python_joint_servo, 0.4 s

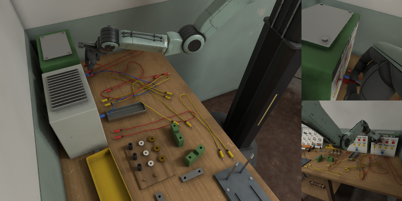R joints -5 37 69 -35 -81 90, 822 -48 162, 39 7 -92, 18 -98 0, 0, tips 22 42 129, 25 66 131, 8 54 76, -14 52 67. Torso joints 730. Base. Camera 647 813 827, -10 -66 -74, -99 15 -1
arm.servo_j([-0.088, 0.654, 1.203, -0.616, -1.422, 1.571])
arm.gripper.move(0.000)
arm.move_thumb(0.022, 0.042, 0.129)
arm.move_index(0.025, 0.066, 0.131)
arm.move_middle(0.008, 0.054, 0.076)
arm.move_ring(-0.014, 0.052, 0.067)
torso.move(0.730)
base.move(0.000, 0.000, 0.000)

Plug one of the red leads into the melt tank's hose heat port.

arm.servo_j([-0.091, 0.675, 1.161, -0.619, -1.406, 1.584])
arm.move_thumb(0.024, 0.056, 0.122)
arm.move_index(0.027, 0.054, 0.124)
arm.move_ring(-0.014, 0.051, 0.067)
